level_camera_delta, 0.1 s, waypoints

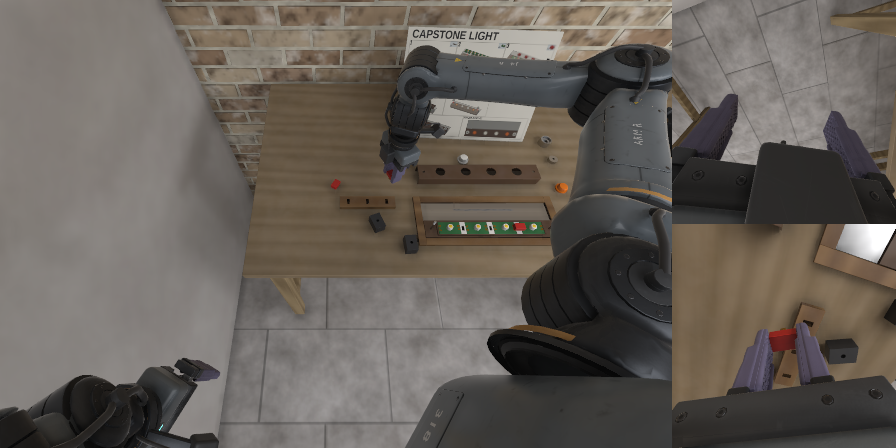R 152 631 475, 0 100 1, 45 1 -89, 27. L -216 492 -47, 0 100 0, 45 0 89, 94. Base. Head -52 63. Camera 1569, 0 89 45, 100 0 0

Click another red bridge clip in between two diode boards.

R636501440499444500473 L500500500500500500500 B500500500 E505499
